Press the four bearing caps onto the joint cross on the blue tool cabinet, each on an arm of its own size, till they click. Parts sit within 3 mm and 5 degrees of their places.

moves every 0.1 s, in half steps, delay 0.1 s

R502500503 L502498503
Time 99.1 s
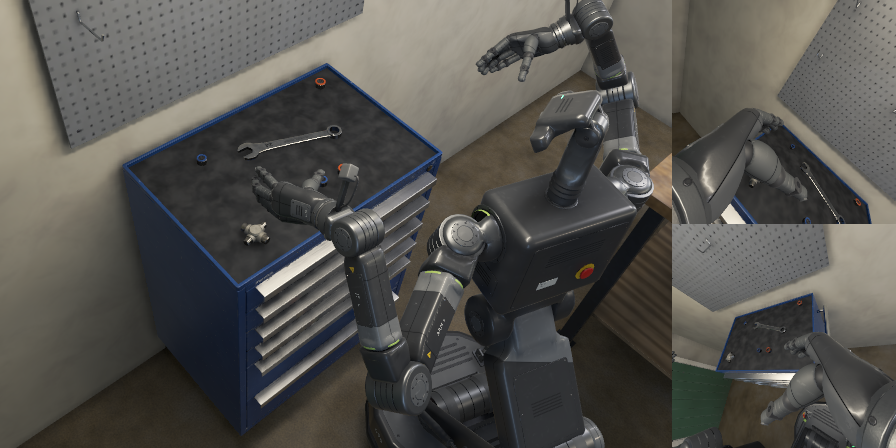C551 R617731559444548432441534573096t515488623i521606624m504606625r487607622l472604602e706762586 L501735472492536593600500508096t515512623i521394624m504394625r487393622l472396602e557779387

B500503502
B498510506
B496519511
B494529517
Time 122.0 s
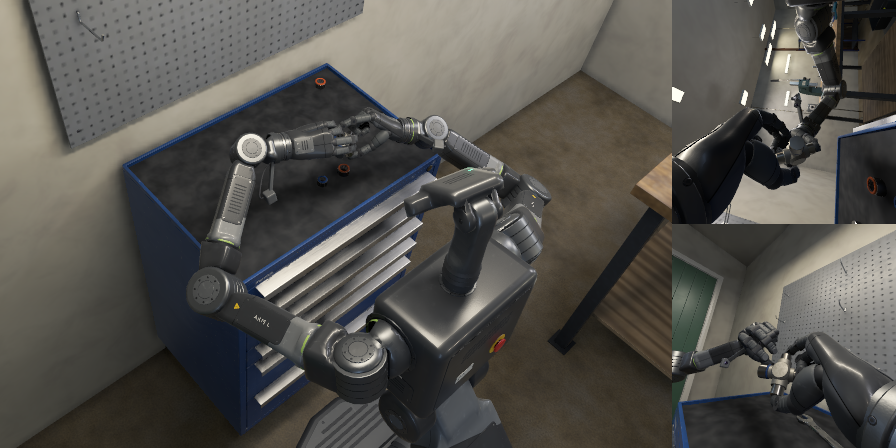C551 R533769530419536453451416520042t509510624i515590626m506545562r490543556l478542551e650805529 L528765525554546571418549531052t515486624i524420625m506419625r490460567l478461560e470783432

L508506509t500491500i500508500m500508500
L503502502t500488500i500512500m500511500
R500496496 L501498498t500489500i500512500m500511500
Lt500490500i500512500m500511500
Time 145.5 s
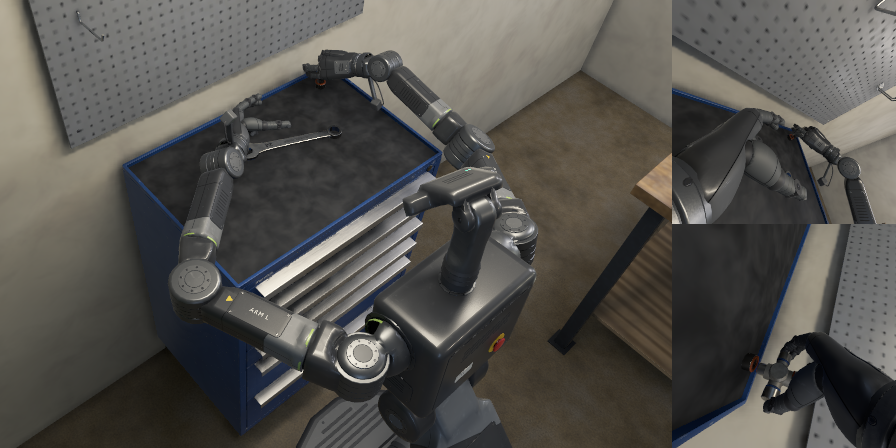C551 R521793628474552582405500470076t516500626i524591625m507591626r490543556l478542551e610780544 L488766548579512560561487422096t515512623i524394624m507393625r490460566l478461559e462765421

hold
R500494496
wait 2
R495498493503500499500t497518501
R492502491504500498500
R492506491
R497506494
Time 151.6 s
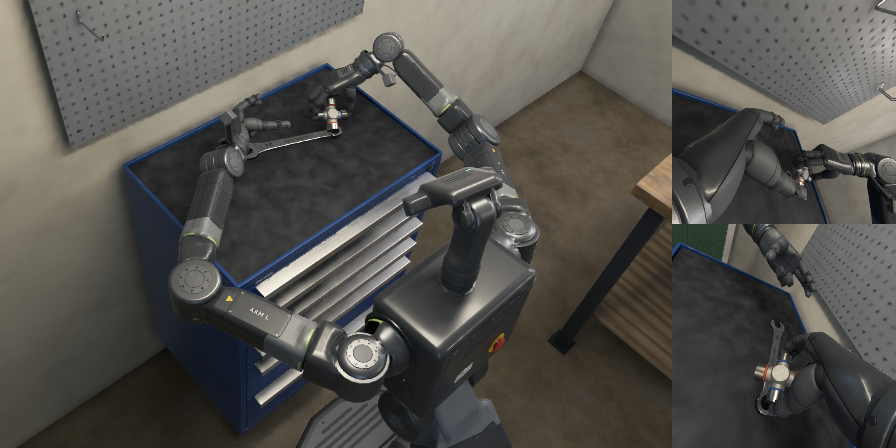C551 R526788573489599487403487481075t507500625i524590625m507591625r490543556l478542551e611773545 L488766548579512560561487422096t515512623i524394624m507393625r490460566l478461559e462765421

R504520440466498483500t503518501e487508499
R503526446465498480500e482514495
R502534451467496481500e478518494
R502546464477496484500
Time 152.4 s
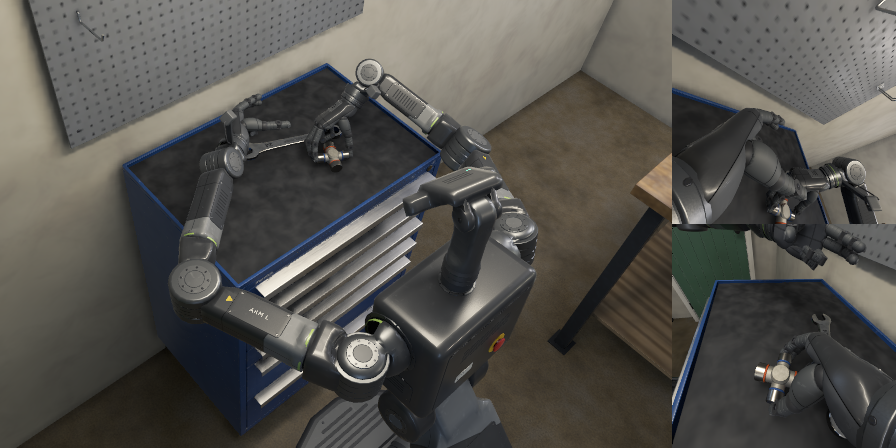C551 R528804554511586450402501480075t507500625i524590625m507591625r490543556l478542551e608782543 L488766548579512560561487422096t515512623i524394624m507393625r490460566l478461559e462765421

R502504497
hold
hold
hold
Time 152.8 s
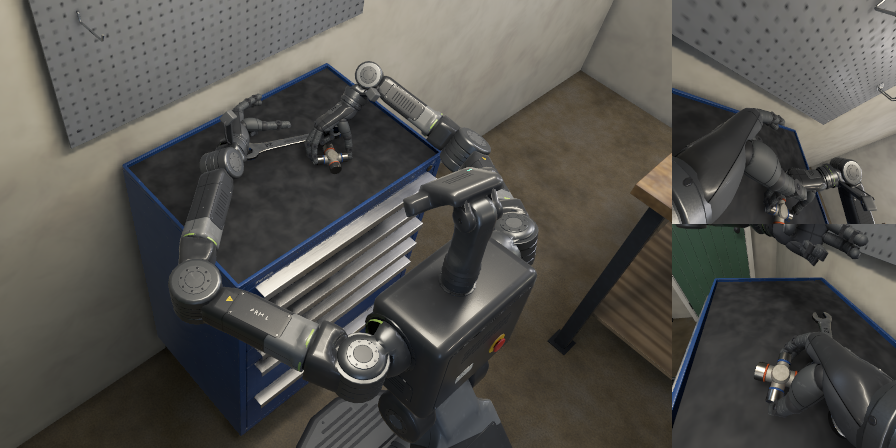C551 R527805554510586450402501480075t508500625i524590625m507591625r490543556l478542551e608782543 L488766548579512560561487422096t515512623i524394624m507393625r490460566l478461559e462765421

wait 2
Rt501509501i499495500m500495500
Rt501500500i500500501m500499500
Rt500499500i500501500m500501500
Rt500499500i500502500m500502500
Rt500498500m500502500
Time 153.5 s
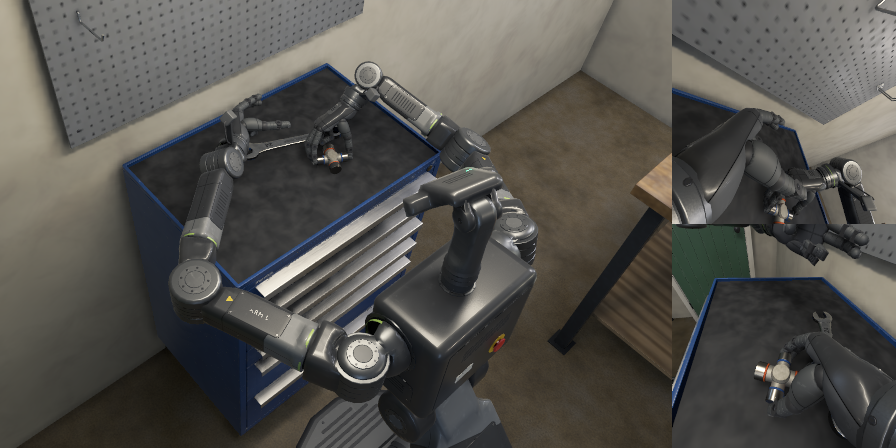C551 R527805554511586450402501480078t509499624i524591626m507592625r490543556l478542551e608783543 L488766548579512560561487422096t515512623i524394624m507393625r490460566l478461559e462765421

Rt500498500i500503500m500503500
Rt502492499i500508500m500512500r500500503l501498502
Rt504493500m499513500r500499503l501498503
Rt505496499i499506500m499513499r500498507l501498506
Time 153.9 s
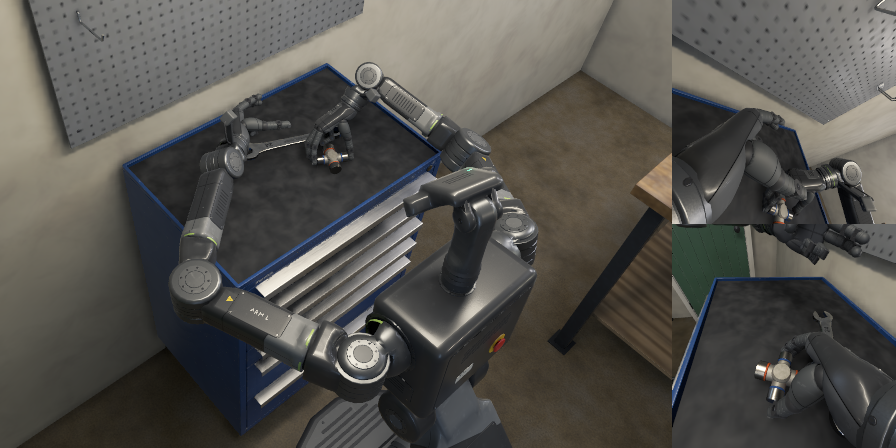C551 R528805554511586450402501480086t509495624i524596626m507596625r490543556l478541551e608783543 L489765548579512560561487422096t515512623i524394624m507393625r490460566l478461559e462765421

Rt504499500i499504500m498507499l500499505
R499498497r500500504l500499503
Rm499501500r500500502l500500502
Rm499498500r500500503l500500502
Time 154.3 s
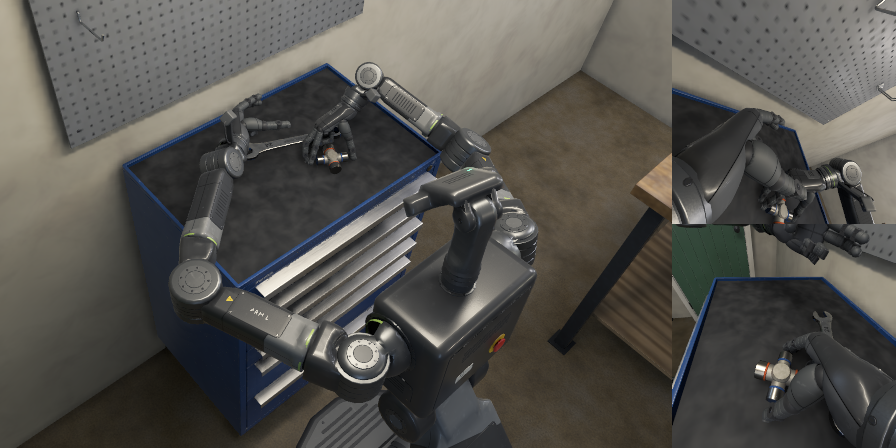C551 R528805554510586450402501481096t514491624i524603625m506609625r490541563l478539557e608783543 L488766548579512560561487422096t515512623i524394624m507393625r490460566l478461559e462765421

Rm500497501r500500503
Rm500496501r500500504
Rm501496500r500499504l501500501
R499490497m500496500
R499478502m500498500
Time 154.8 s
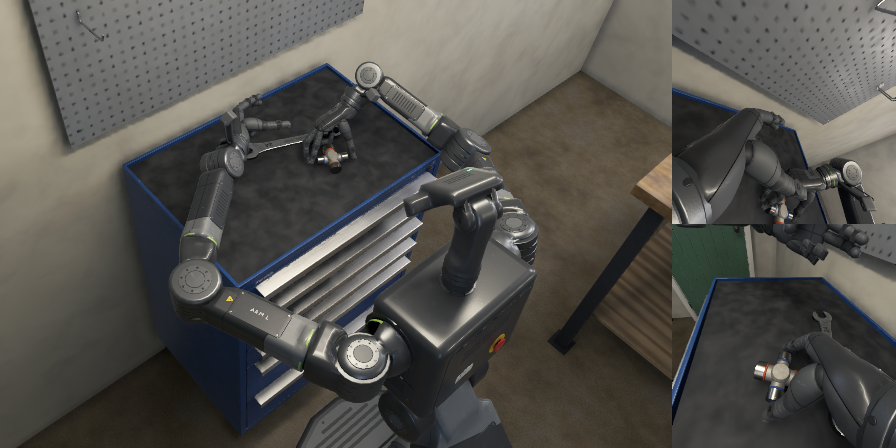C551 R528805554510586451402501481096t514491624i523602626m506604625r490540566l479539560e608783543 L489766548579512560561487422096t515512623i524394624m507393625r490460566l478461559e462765421

R498462508
R501448514r500500499
R510440524t501497499i500504498m500503500
R522438538r500500498
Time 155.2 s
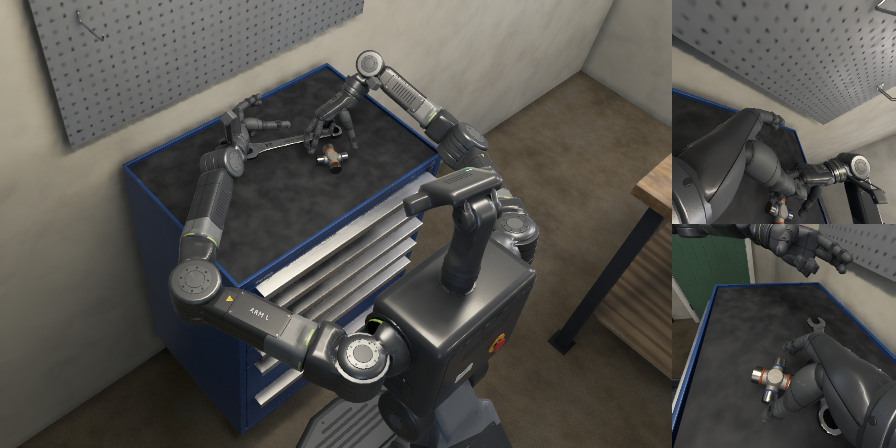C551 R527798556511586450402501481096t515491624i523602626m506603625r490540568l479539560e605779543 L488766548579512560561487422096t515512623i524394624m507393625r490460566l478461559e462765421

R531440547
R533442551t500499500
R528452544
R522464531
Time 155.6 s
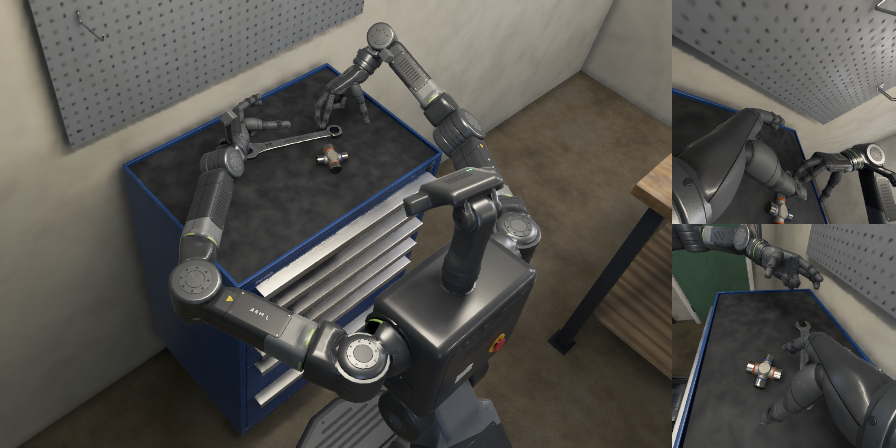C551 R533786566510586450402501481096t515488623i523602626m506606625r490540566l479539560e600768543 L489765548579512560561487422096t515512623i524394624m507393625r490460566l478461559e462765421

R513478517
R505488503
hold
hold
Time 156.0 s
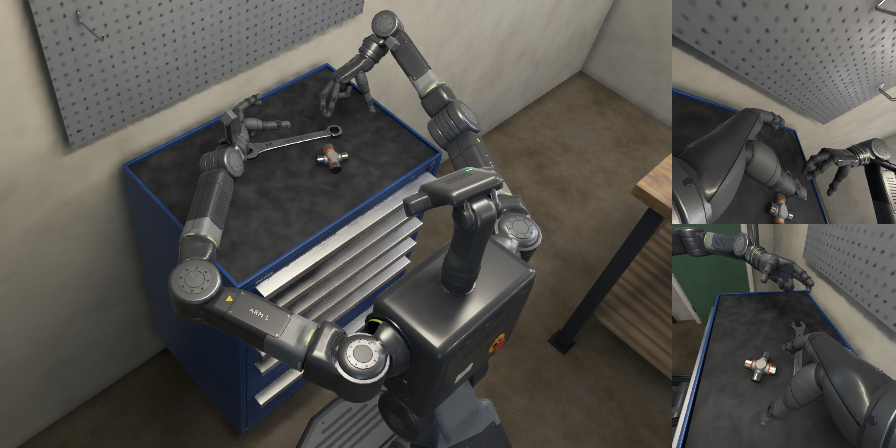C551 R536781571510586450402501480096t515488623i523602626m506606625r490540566l479539560e596761542 L488766548579512560561487422096t515512623i524394624m507393625r490460566l478461559e462765421

hold
hold
hold
R502498497
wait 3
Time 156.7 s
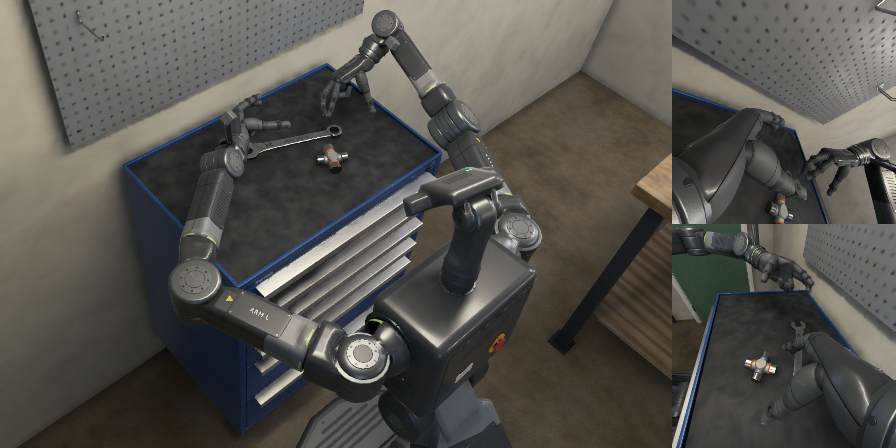C551 R536781572511586450402501480096t515488623i523602626m506606625r490540566l479539560e595761542 L489765548579512560561487422096t515512623i524394624m507393625r490460566l478461559e462765421

hold
hold
hold
hold
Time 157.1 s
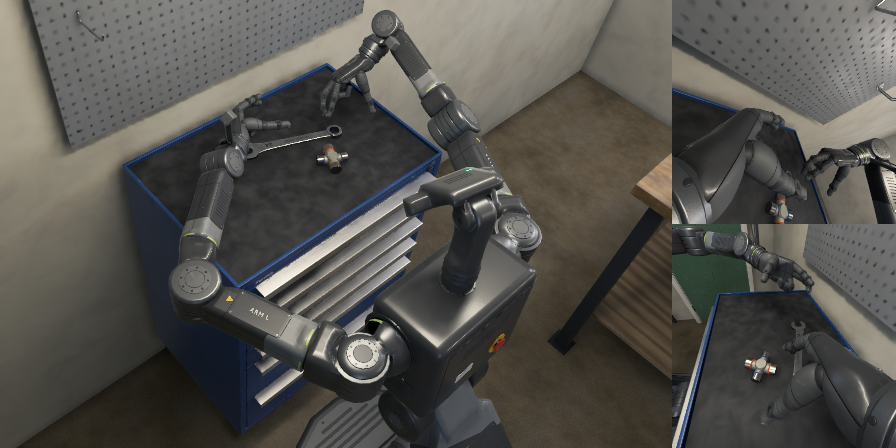C551 R536781572511586450402501480096t515488623i523602626m506606625r490540566l479539560e595761542 L488765548579512560561487422096t515512623i524394624m507393625r490460566l478461559e462765421

hold
hold
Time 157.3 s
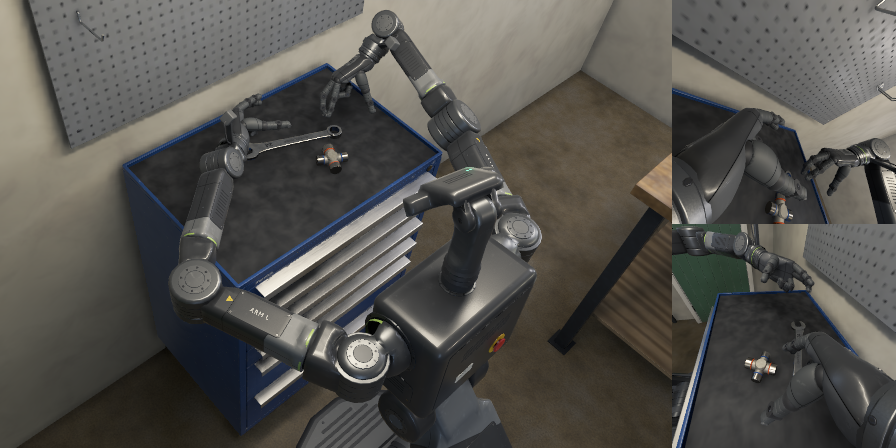C551 R536781572511586450402501480096t515488623i523602626m506606625r490540566l479539560e595761542 L488766548579512560561487422096t515512623i524394624m507393625r490460566l478461559e462765421

hold
hold
hold
hold
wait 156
done
